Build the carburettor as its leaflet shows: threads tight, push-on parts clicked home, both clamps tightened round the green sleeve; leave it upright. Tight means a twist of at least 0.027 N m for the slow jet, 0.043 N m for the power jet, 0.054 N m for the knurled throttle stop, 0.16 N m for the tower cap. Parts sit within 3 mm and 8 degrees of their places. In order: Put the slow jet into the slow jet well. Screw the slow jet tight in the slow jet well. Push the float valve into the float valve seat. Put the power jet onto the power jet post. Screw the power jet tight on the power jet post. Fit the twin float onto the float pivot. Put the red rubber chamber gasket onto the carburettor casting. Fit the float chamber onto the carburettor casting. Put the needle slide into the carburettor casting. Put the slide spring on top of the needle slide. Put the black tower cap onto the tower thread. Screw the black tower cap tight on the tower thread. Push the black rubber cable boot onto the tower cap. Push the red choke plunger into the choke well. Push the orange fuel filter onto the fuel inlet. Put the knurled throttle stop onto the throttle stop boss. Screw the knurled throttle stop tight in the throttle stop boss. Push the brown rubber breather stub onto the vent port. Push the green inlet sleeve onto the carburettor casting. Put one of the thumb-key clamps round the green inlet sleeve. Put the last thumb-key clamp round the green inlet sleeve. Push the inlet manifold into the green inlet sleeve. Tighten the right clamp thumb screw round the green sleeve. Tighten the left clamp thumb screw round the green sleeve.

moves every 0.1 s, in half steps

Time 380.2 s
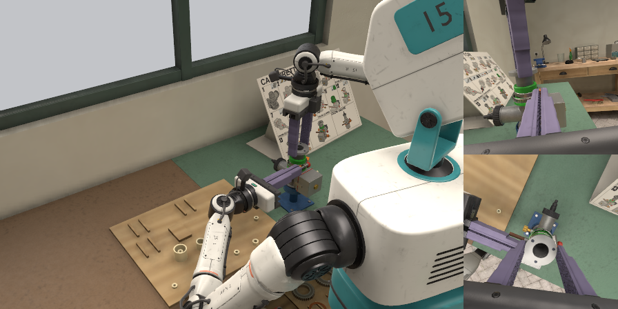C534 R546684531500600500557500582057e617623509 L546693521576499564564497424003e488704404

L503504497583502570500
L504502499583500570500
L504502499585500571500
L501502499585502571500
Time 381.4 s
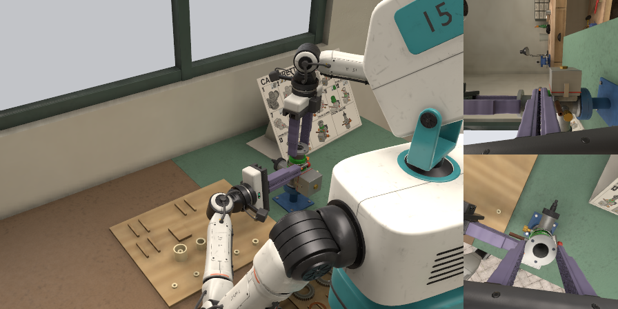C534 R546684532500600500557500582057e617623509 L546693522578500563510599488003e496708405

hold
L500500500497500497500
L493502496486500488500
L489502491472500477500
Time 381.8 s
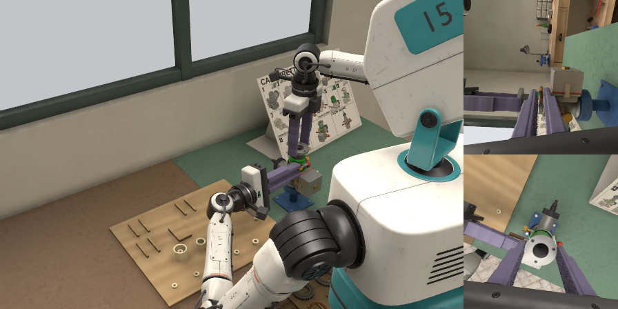C534 R546684532500600500557500582057e617623509 L546693522577500564512598485012e495708405

L490500493448500458500
L497500497428500442500
L500498500421500435500
L500500500419500433500
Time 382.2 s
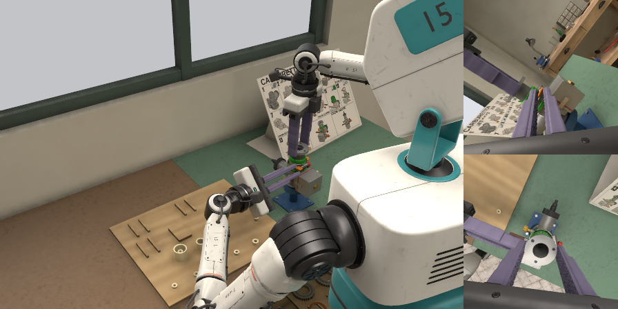C534 R546684532500600500557500582057e617623509 L544693521577500564548565442012e491706403

L499500501418500432500
L499500501418500432500
L500500500419502433500
L500500500419500433500
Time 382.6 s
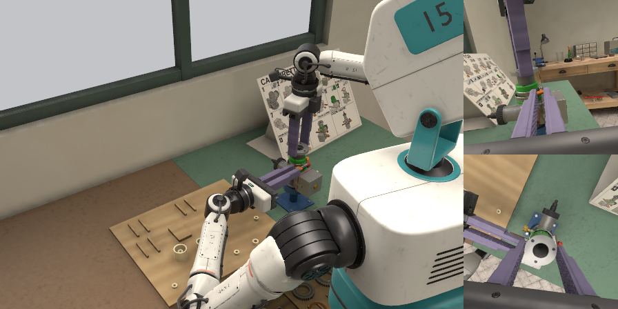C534 R546684532500600500557500582057e617623509 L544693521577500563563490423012e486702404

L500500500416500433500
L499500499418500432500
L500500500419500433500
L500500500419500433500
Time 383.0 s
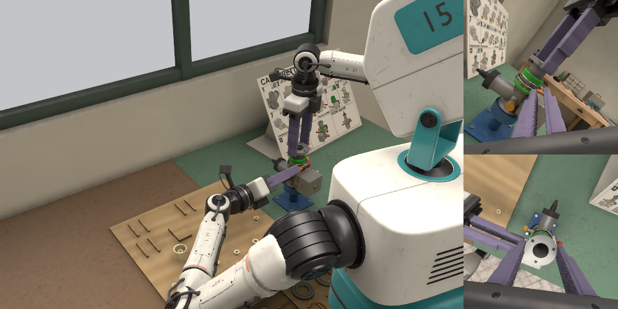C534 R546684532500600500557500582057e617623509 L544693521577500564539421453012e480698404

L500500500416500433500
L500500500422502436500
L504500504442500451500
L510500507462500470488
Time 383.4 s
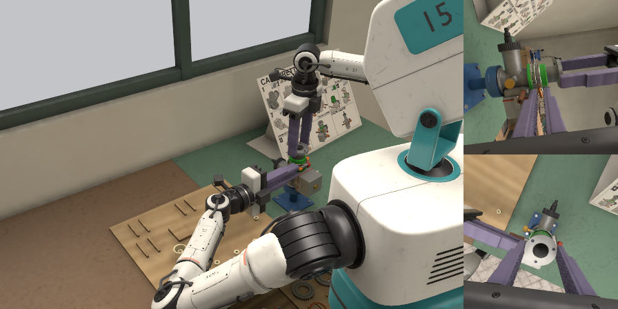C534 R546684532500600500557500582057e617623509 L545693521577499564495400505012e476693405

L508500506482500487500
L503500503494500497500
hold
hold
hold
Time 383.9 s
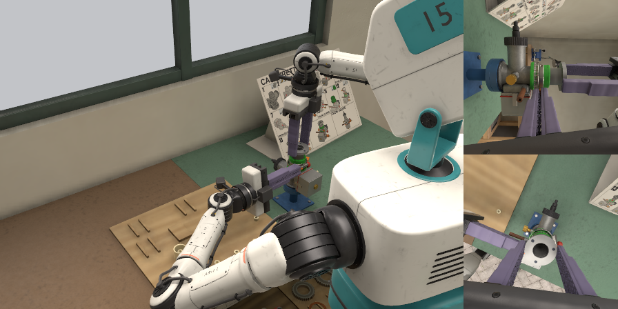C534 R546684532500600500557500582057e617623509 L546693522577500564489401513003e475692406

L500500497513500510500
L501500496528500523500
L503502497552500542500
L503506500572500558500
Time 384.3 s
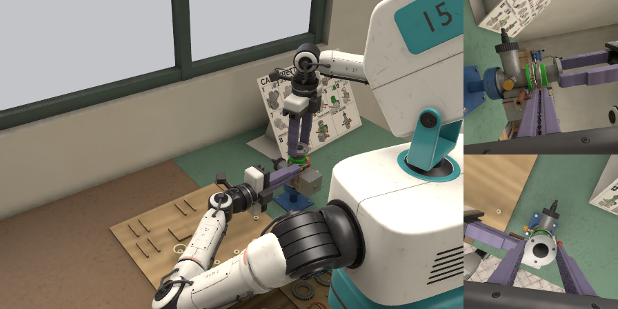C534 R546684532500600500557500582057e617623509 L546693522577500564508401491003e477694405

L501506499578502564500
L501504499579502565500
L501504499581500567500
L503504500581500567500
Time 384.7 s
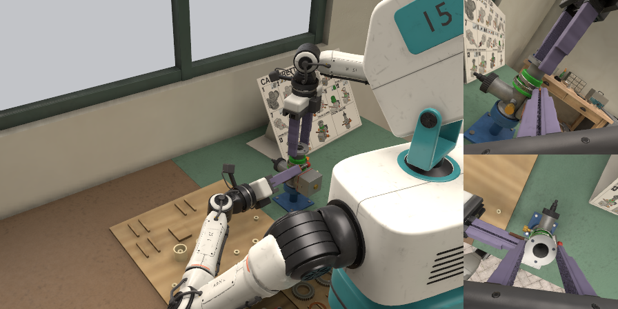C534 R546684532500600500557500582057e617623509 L546694522577499564550439439003e483700404

L503504500578500567500
L501504499578500567500
L501504499581500567500
L501506499581500567500
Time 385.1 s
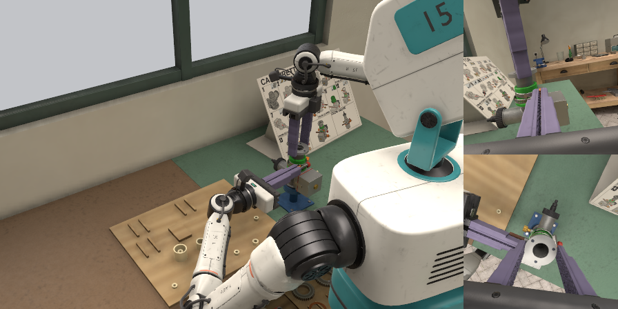C534 R546684532500600500557500582057e617623509 L546694522577499564563514424003e489704404

L501504499579500568500
L503504500579500568500
L503504500579500568500
L500504500578500567500
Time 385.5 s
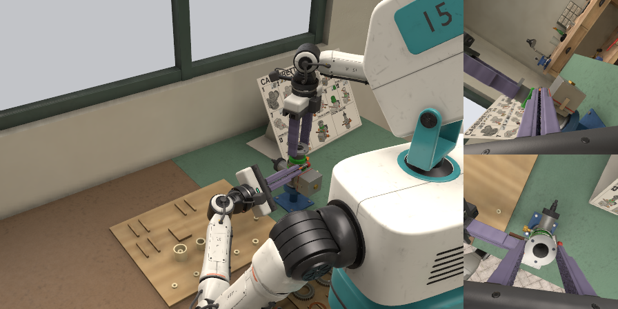C534 R546684532500600500557500582057e617623509 L546694522577499564538581456003e494707404

L500504500578500567500
L500504500574500562500
L501502501546500539500
L500500503
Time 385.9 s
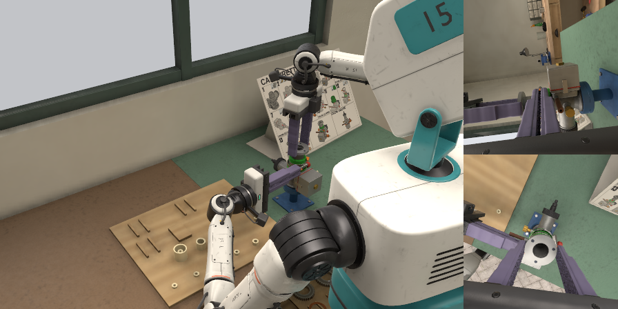C534 R546684532500600500557500582057e617623509 L546694522577499564500600501003e497709405

L500498503490502493500
L500498503478502483510
L500498503482500487509
hold
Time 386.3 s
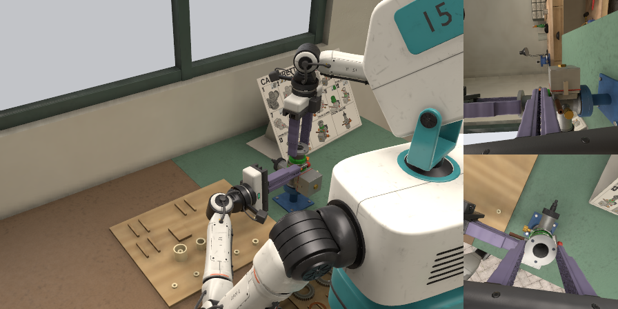C534 R546684532500600500557500582057e617623509 L546694522577500563506600493003e496708405

hold
L499498501497500497500
L493498496487500490500
L489500491474500478500
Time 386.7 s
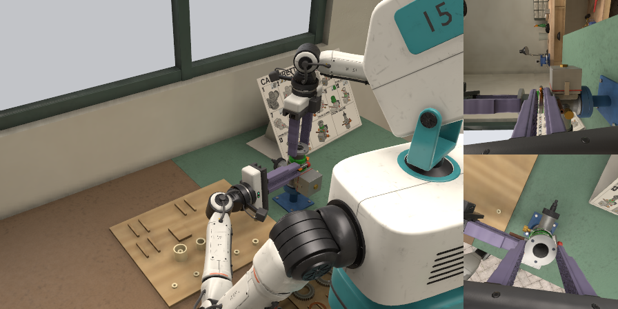C534 R546684532500600500557500582057e617623509 L545693522577500563510599488012e495708405

L493500493448500458500
L499500499429500441500
L499500501421500435500
L500500500418500432500
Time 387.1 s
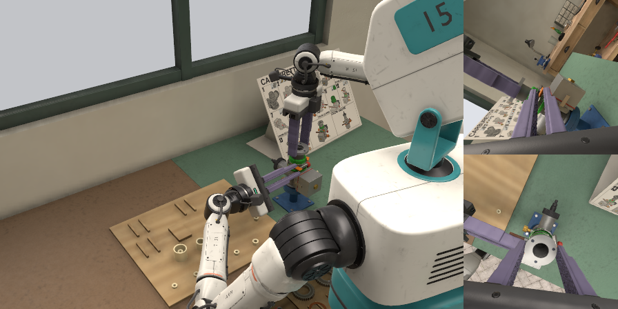C534 R546684532500600500557500582057e617623509 L544694521577500563545571445012e491706404

L500498500418500432500e484490498
L500500500418500432500
L500502500418500435500
L500500500419502433500
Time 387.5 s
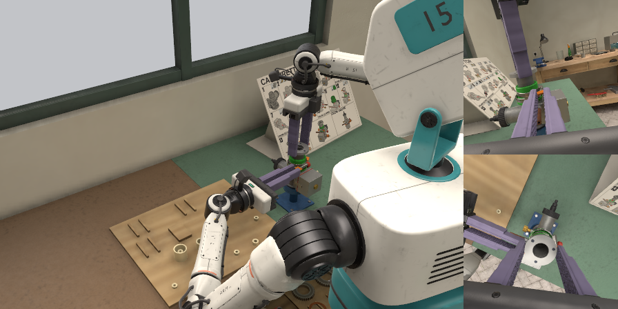C534 R546684532500600500557500582057e617623509 L544694521577500564564497423012e487703403

L500498500418500432500
L500500500416500433500
L499500499419500433500
L500500500419500433500
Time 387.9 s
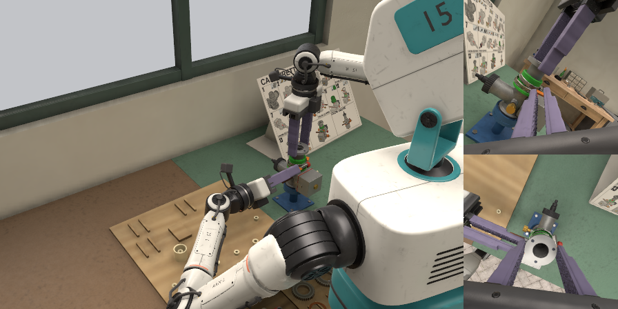C534 R546684532500600500557500582057e617623509 L544693521577500564542425449012e481698404

L500500500418500432500
L497500500422500436500
L497500497440502452500
L496500496462500470500
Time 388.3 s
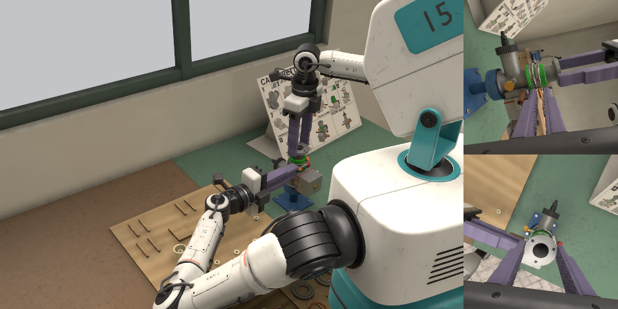C534 R546684532500600500557500582057e617623509 L544693521577500563500400499012e476694404

L497500497480500485500
hold
hold
hold
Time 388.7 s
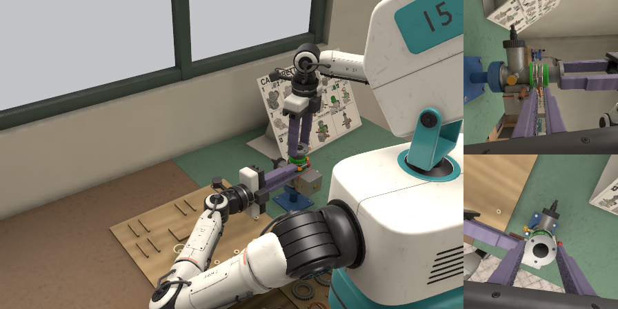C534 R546684532500600500557500582057e617623509 L543693520577500563493401508012e475692404

L504502504
L510502507503502500500
L511500509
L507500507500500500500
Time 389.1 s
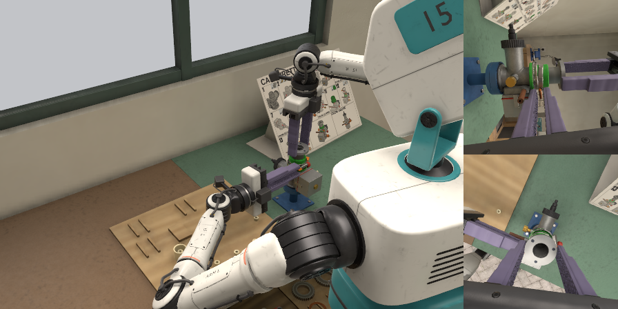C534 R546684532500600500557500582057e617623509 L545694522578499563494400507012e476693406

L504500504
hold
hold
L501500499500500500488
hold
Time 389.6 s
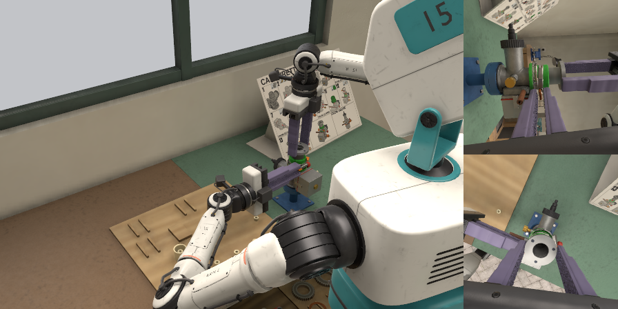C534 R546684532500600500557500582057e617623509 L546693522578500563494400507012e476693406

hold
hold
hold
hold
L499500499513498510500
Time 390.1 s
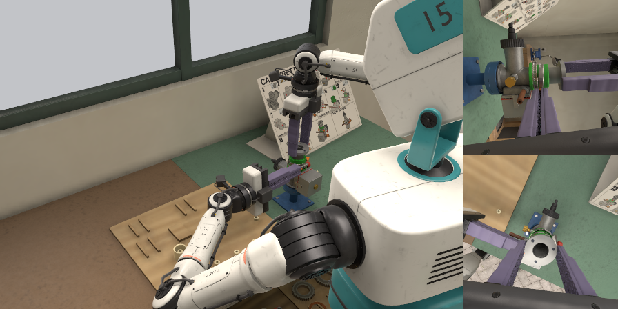C534 R546684532500600500557500582057e617623509 L546693522578500563494400507003e476693406

L499500499528498523500
L499502499550498541500
L500504500570500555500
L500504500578500564500
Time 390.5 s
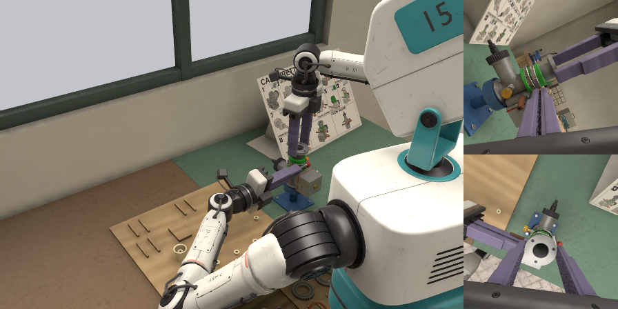C534 R546684532500600500557500582057e617623509 L546694522577499563523407471003e480697405

L500502500579498565500
L500502500578498564500
L500502500578500564500
L500502500579500565500
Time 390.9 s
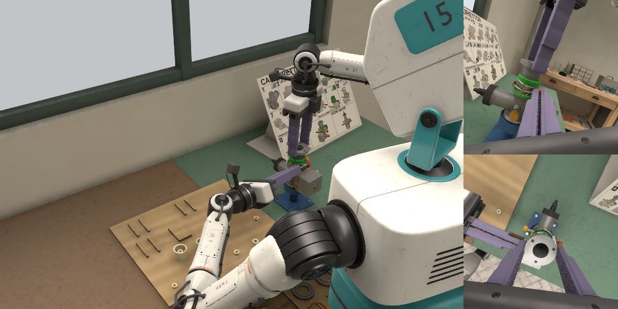C534 R546684532500600500557500582057e617623509 L546694522577499564558460429003e485701404

L500502500579500565500
L500502500578500564500
L501502499578498564500
L501502499579498565500
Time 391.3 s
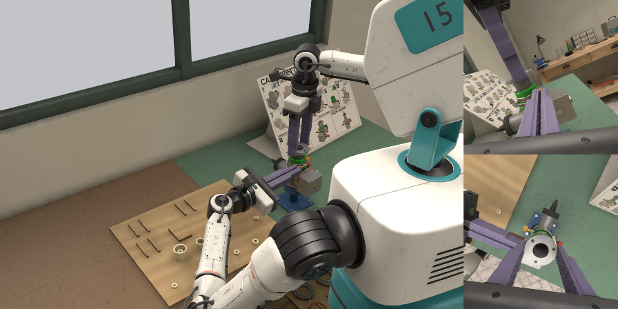C534 R546684532500600500557500582057e617623509 L546694522577499564561527426003e491705404

L501502499578500567500
L501502499577500565500
L501502499577500565500
L501502499579500565500
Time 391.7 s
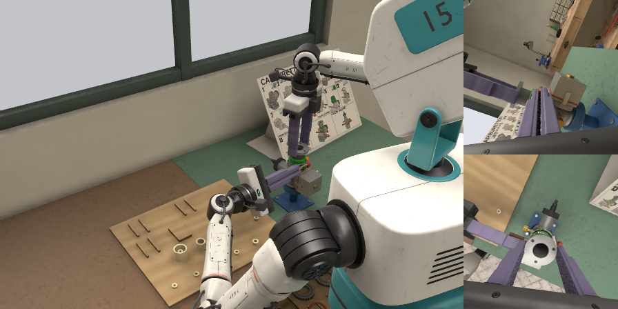C534 R546684532500600500557500582057e617623509 L546694522577499564527591469003e495708405

L501502499574500562500
L501502499545500538500
L500500500
L500500500492500494500
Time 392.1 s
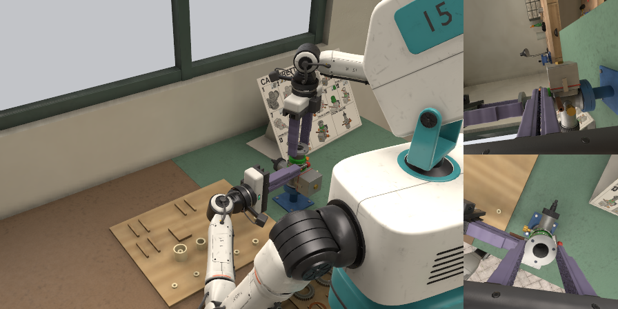C534 R546684532500600500557500582057e617623509 L546694522577499564498600504003e498709405

L500498500483500488510
L500498500487500490509
hold
hold
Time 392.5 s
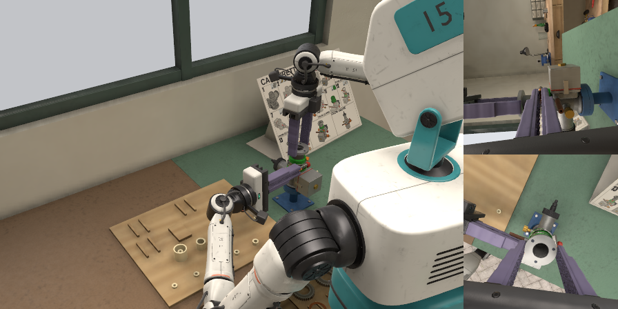C534 R546684532500600500557500582057e617623509 L546694522577499564505600496005e497708405

hold
hold
L499500499497500500500
L494500497487500490500
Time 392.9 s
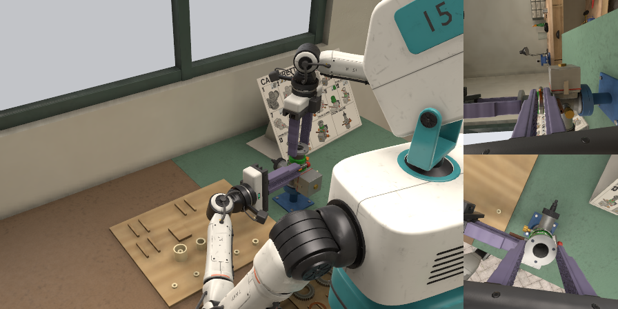C534 R546684532500600500557500582057e617623509 L545693522577500564506600494012e497708405

L492500494472500477500
L493502496448500458500
L497500497429502441500
L500498500421502435500
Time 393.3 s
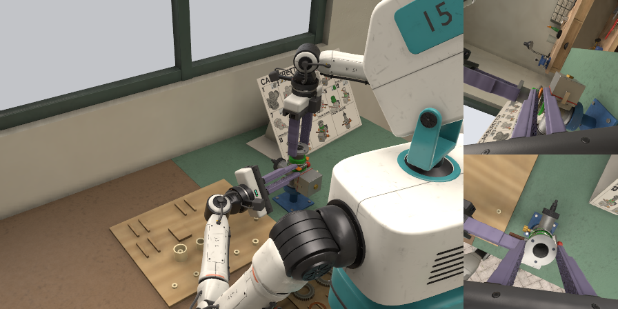C534 R546684532500600500557500582057e617623509 L544693521577499564539580454012e493707404

L500500500419500433500
L500500500418500432500
L500500500418502432500
L499500501419502433500
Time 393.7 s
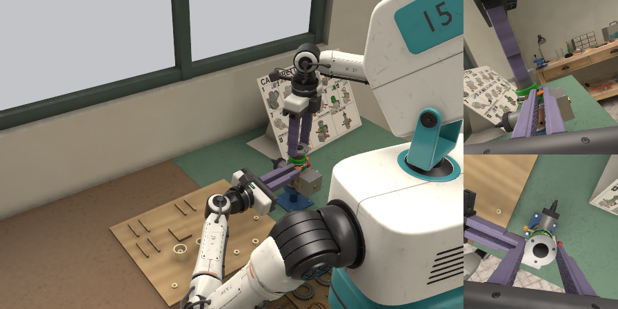C534 R546684532500600500557500582057e617623509 L544693521577499563563511423012e488704404

L500500500418500435500e480486500
L500500500416500433500
L500500500418500432500
L500500500419500433500
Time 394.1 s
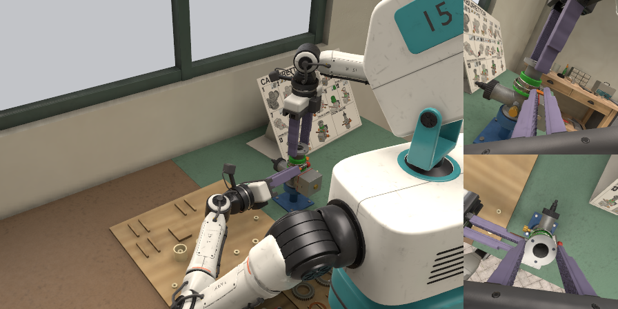C534 R546684532500600500557500582057e617623509 L544693521577499564548435441012e484700403

L500500500419500433500
L500500500418502432500
L500500500422502436500
L504500504440500452500
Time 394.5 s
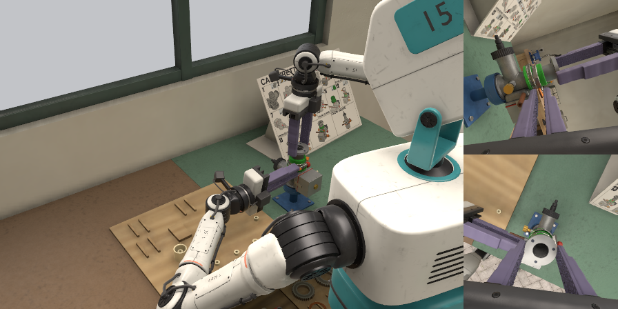C534 R546684532500600500557500582057e617623509 L544694521577499564506400492012e478695404

L508500506462500470488
L507500504482500484500
hold
hold
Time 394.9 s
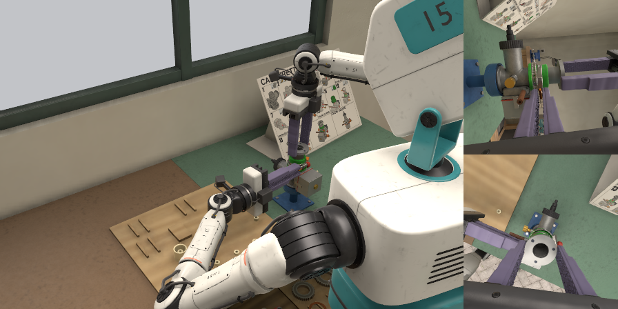C534 R546684532500600500557500582057e617623509 L545693522577499564495400505003e477694405

hold
hold
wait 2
L500500500511500512500
L500502500526500522500
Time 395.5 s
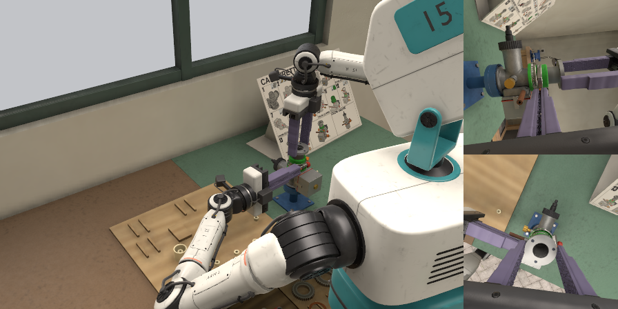C534 R546684532500600500557500582057e617623509 L545693522577499564496400503003e477694405

L500502500538500530500
L500502500542500535500
L500500500533500529500
L500500500521500519500
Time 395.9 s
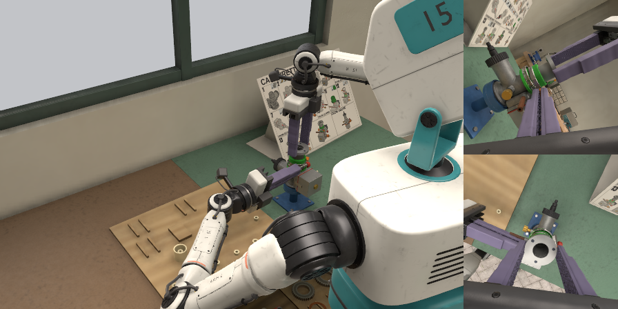C534 R546684532500600500557500582057e617623509 L545694522577499564519405476003e480697405

L500500500517500514500
L500500500515500513500
L500500500515500513500
L500500500520500515500
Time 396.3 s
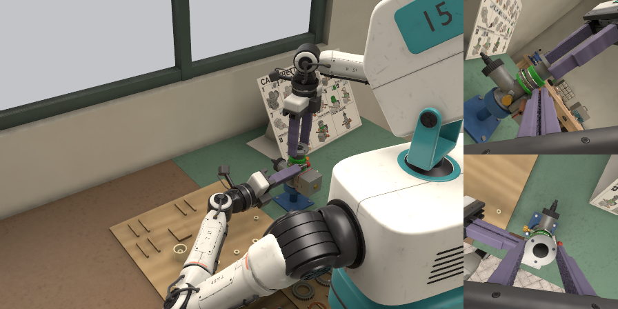C534 R546684532500600500557500582057e617623509 L545693522577500564531413462003e481698405

L500500500531500523500
L500500500540500533500
L500500500546500539500
L500500500545500538500
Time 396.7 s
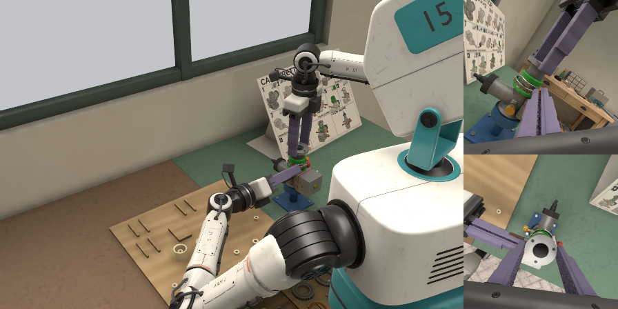C534 R546684532500600500557500582057e617623509 L545693522577500563549437440003e483700405

L500502500535500528500
L500502500522498517500
L500502500515498513500
L500500500515500513500
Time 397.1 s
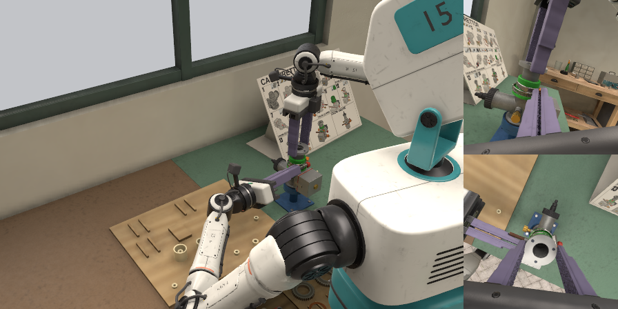C534 R546684532500600500557500582057e617623509 L545693522577499564558459430003e485701404

L500500500515500513500
L500500500517500514500
L500500500529500525500
L500502500539500532500
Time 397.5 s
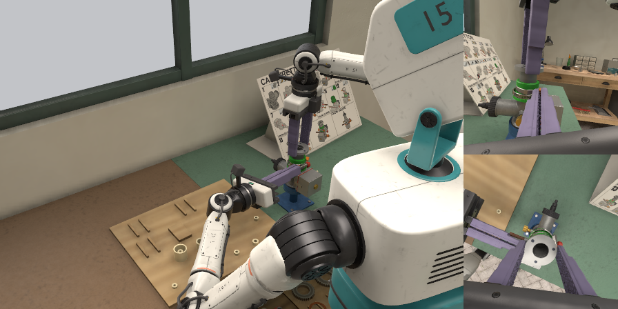C534 R546684532500600500557500582057e617623509 L545693522577499564562480424003e487702405

L500502500533500526500
L500502500522500517500
L500502500517500514500
L500500500514498514500
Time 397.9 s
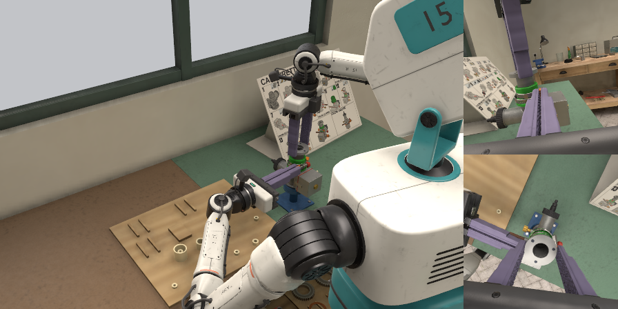C534 R546684532500600500557500582057e617623509 L545693522577499563563505423003e489704405

L500502500514498514500
L500502500518500516500
L500502500529500525500
L500502500540500533500
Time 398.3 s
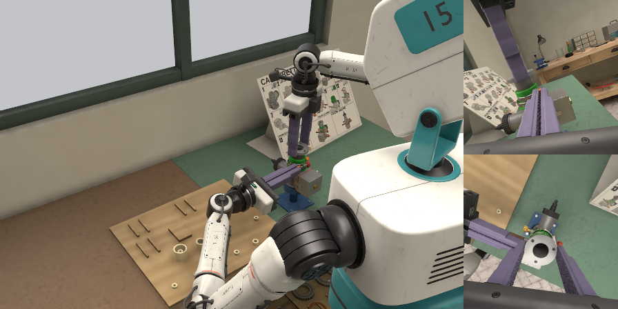C534 R546684532500600500557500582057e617623509 L545693522577499564561527426003e490705405

L500502500546500539500
L501502499545498538500
L500502500526498525500
R500500500500500500500 L500500500500500500500
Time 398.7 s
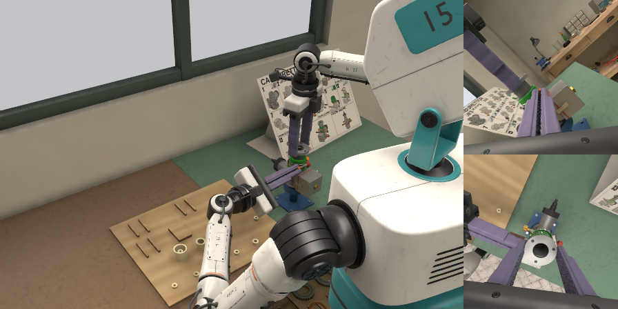C534 R547684531501600500557500582057e617623509 L546694522577499564552560438003e493706405

hold
hold
hold
hold
hold
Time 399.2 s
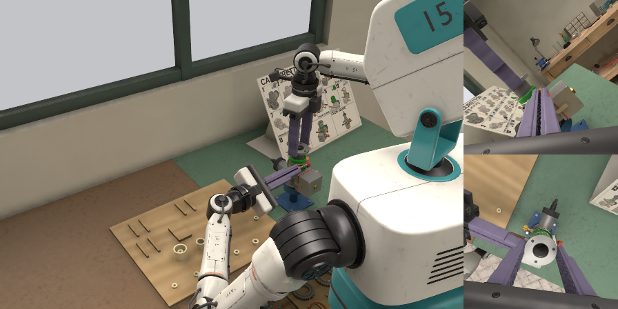C534 R546684531501600500557500582057e617623509 L546694522577499563553556436003e492706405

R499500501 L500500500496498499500
R497500503501502501500 L500500500492498497510
R499500501501504501500 L500500500494500497509
hold
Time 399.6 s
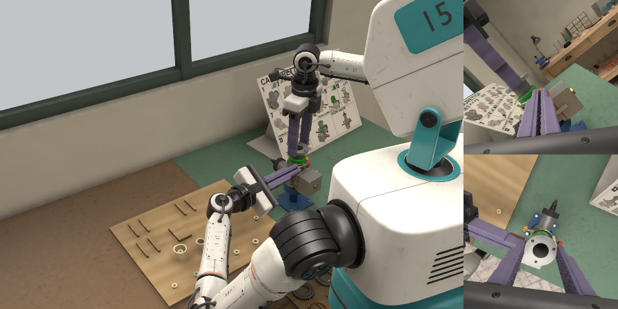C534 R546684532500600500557500582057e618623509 L545693522577499564554553435003e492706405

hold
hold
hold
hold
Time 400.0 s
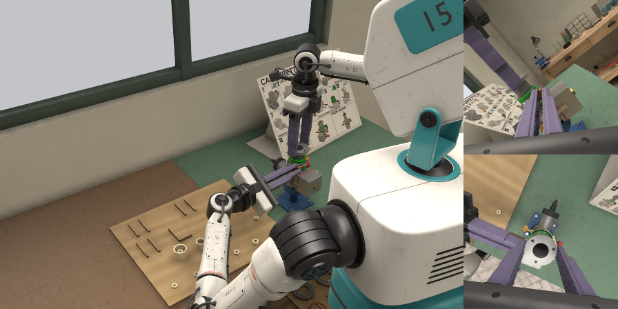C534 R546684532500600500558500582057e618623509 L546694522577499564554553435012e492706405

hold
R500500500500500500500 L497500497
L486498488
R500500500500502500500 L473496481
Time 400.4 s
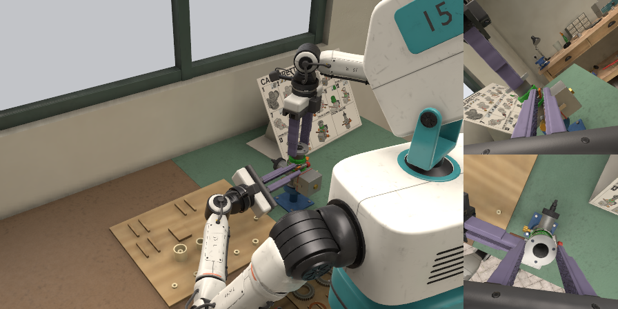C534 R546684532500600500558500582057e618623509 L544693521577499564554553435012e491705403

R500498500500518500500 L468494475
R500498500500538500500 L469492474496500499500
R500498500500558500500 L480494485483500488500
R500498500500572500500 L494496497468500472500
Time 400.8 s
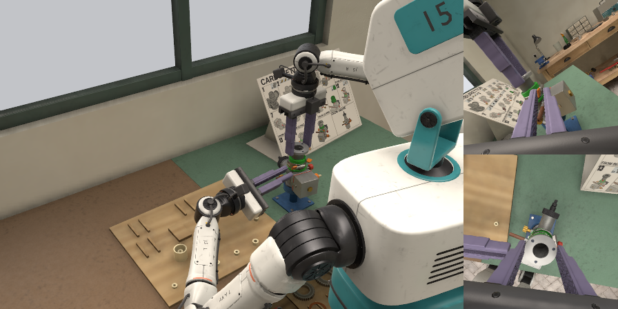C534 R546684532500600500582500557057e618622509 L538692516577500564558543430012e487704399

R500498500500578500500 L500498500450500457500
R500498500500578500500 L500500500436500448500
R500498500500578500500 L500500500432500443500
R500498500499578501500 L500500500430500442500
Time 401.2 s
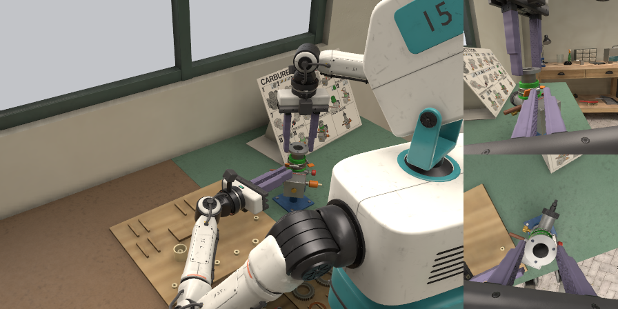C534 R546684532500600500600500500057e617621508 L538692516577500564563481424012e483701398

R500498500499578501500 L500500500430500442500
R500498500500578500500 L500500500430500442500
R500498500500578500500 L501500499430500442500
R500498500500578500500e501486496 L499500499432500443500
